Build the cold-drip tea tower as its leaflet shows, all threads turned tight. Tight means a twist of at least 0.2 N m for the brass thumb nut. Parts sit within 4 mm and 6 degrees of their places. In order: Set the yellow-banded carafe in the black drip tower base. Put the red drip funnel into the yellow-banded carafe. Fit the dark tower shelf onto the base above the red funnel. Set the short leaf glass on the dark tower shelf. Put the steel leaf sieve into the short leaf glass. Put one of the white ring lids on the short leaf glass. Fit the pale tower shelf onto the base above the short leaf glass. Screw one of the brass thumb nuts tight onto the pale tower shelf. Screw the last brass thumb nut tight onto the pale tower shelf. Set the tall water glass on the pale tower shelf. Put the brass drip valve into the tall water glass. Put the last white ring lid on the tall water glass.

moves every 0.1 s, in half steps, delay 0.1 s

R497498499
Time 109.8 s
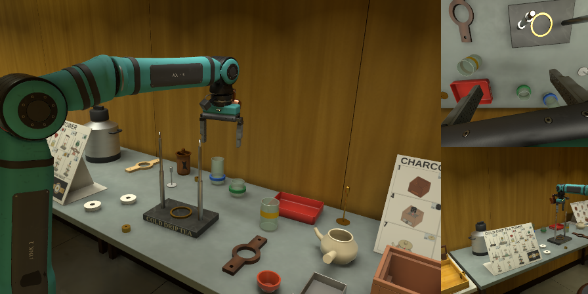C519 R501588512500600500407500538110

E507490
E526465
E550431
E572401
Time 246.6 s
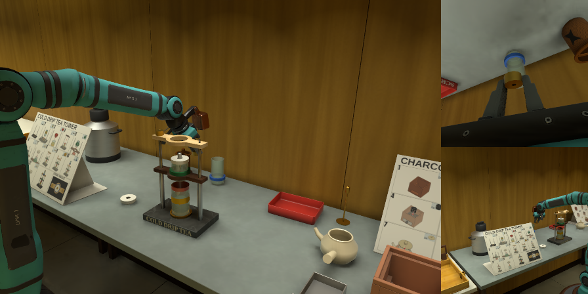C519 R479613566542584534437500578026

R511394409500510500500
R511396410
R511396408498506499500
R513396408498506499500
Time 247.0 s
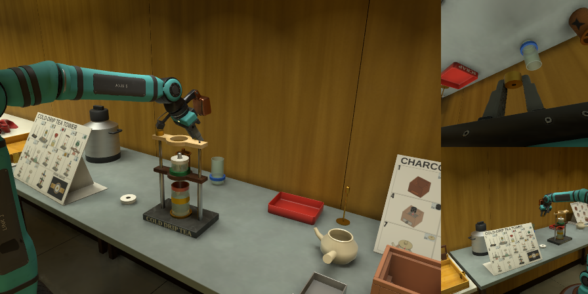C519 R481595550544584532441500581026

R514396406498506499500
R512398403500506500500
R511404400500506500500
R511410396500508500500
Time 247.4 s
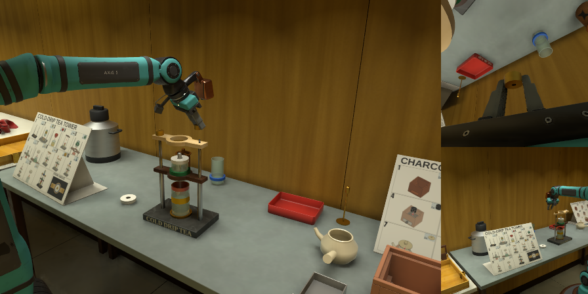C519 R483578534545584531444500583026

R511414391498508499500
R508422386498510499500
R507432381498510499500
R506460381500512500500
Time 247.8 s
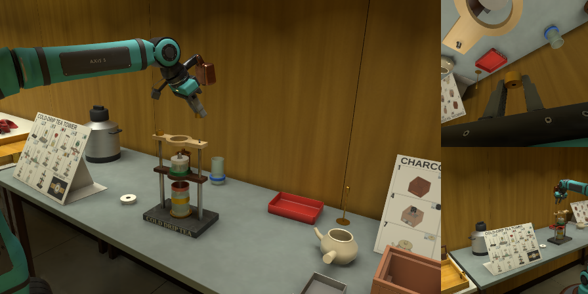C519 R485564515546584528448500585026

R505490391499510502500
R504522421500508500500
R503538454
R502534480498502499500
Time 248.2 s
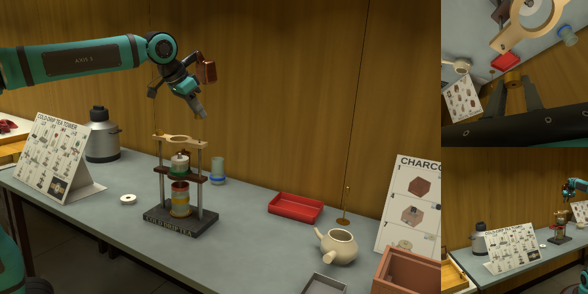C519 R486562498547584526452499588026

hold
R497504496
hold
hold
hold
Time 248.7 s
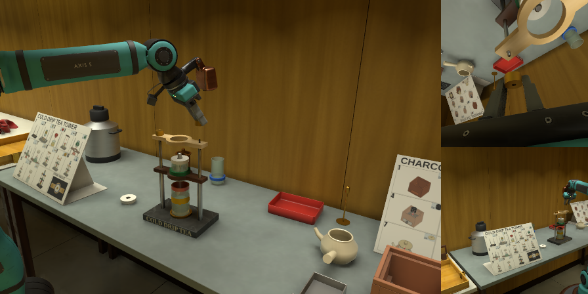C519 R486566497548584525453500588026

R496522498
R496546495
R494556494
R494546494
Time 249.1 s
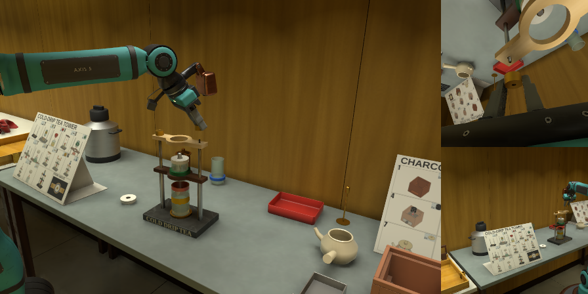C519 R486571497548584525453500588026

R497526496
hold
R498502499
hold
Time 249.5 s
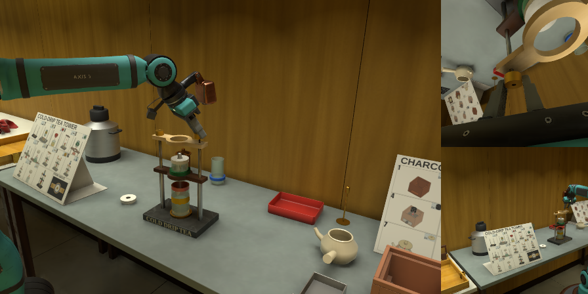C519 R486576496548584525453500588026

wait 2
R499498497
hold
R499500497
R499502497
hold
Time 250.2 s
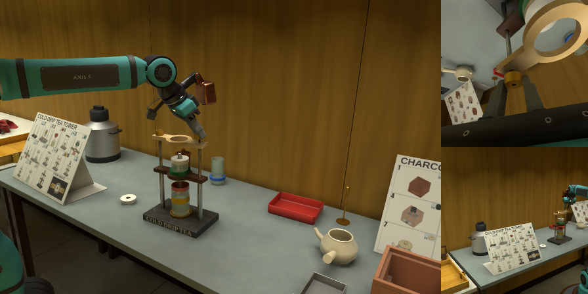C519 R486576496548584525453500588026

R498502499
R498500499
hold
R499500497
R499502497
R498506499
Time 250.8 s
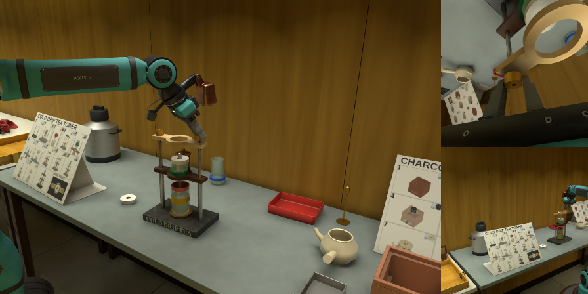C519 R486577496548584525453500588026

R498508499
R498510499
R498498499
hold
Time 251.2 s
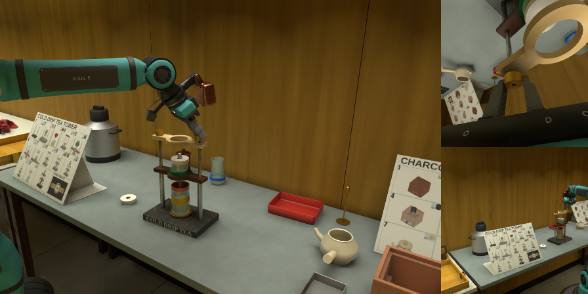C519 R486577496549584526453500588026

hold
hold
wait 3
R497496496499500502500
R497494496
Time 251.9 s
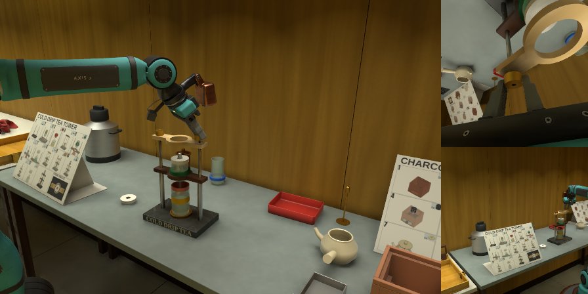C519 R486577496548584525453500588026

R497492496
hold
R498496499
R497500501
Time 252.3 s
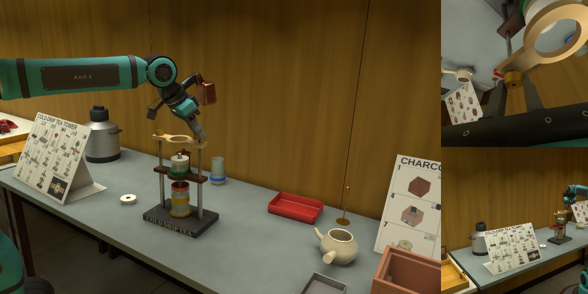C519 R486576496547585525453500588026

hold
R496500498
R496498495502500501500
R498498495
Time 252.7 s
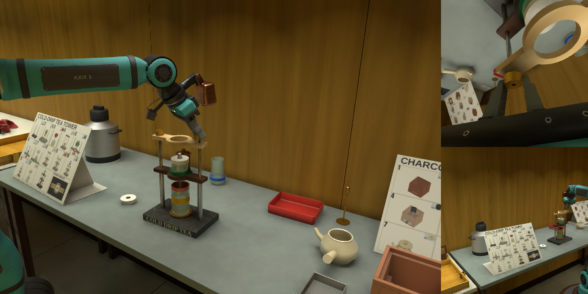C519 R485577496547585525453500588026

R500498496
hold
R501498498
hold
R498498499
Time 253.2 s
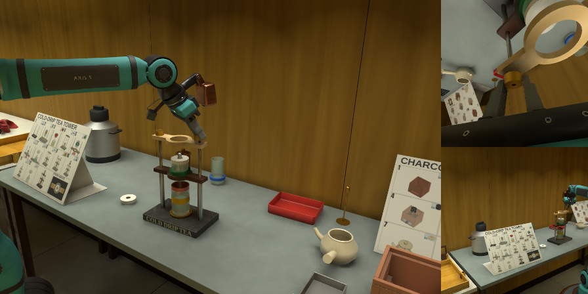C519 R486577496547585525453500588026

R498500499
R498502499
R498506499
R498508499
R498510499
R498498499
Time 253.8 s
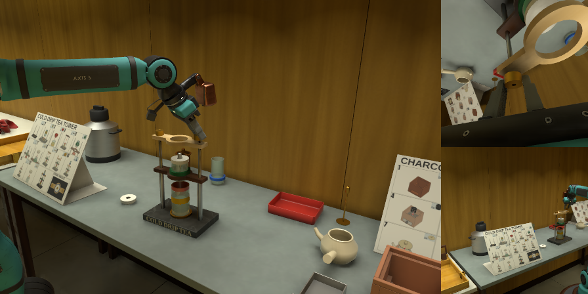C519 R486577496547584526453500588026

hold
hold
hold
hold
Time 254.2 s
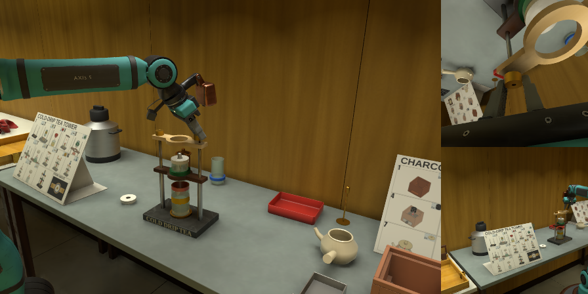C519 R486577496547585525453500588026

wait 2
R498496499498500499500
R498494499
hold
R498494499
R498496499
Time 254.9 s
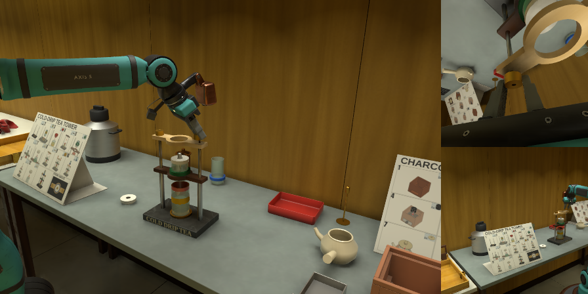C519 R486577496547585525453501588026

R497498501
hold
R496500498
hold
R498500495
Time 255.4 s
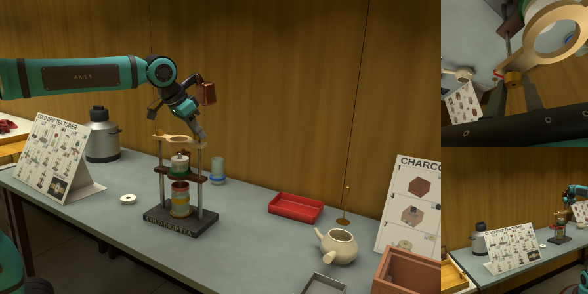C519 R485577497547585525453501588026

R500498496
hold
R501498498
R500498500
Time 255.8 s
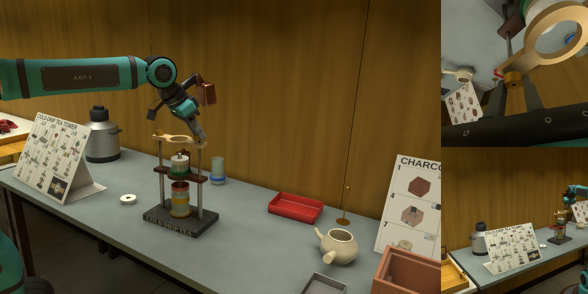C519 R485577496547585525453501588026

hold
R498498499
R496502498
R496504498
R496508498
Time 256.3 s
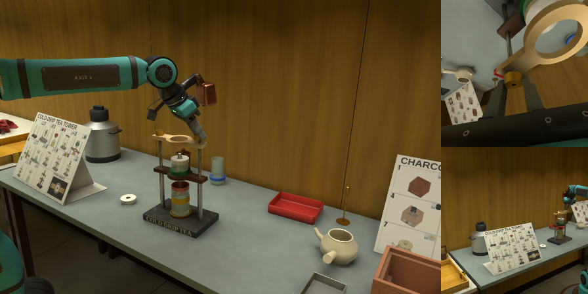C519 R486577496547585525453501588026

R498510499
R498498499500500500500
hold
hold
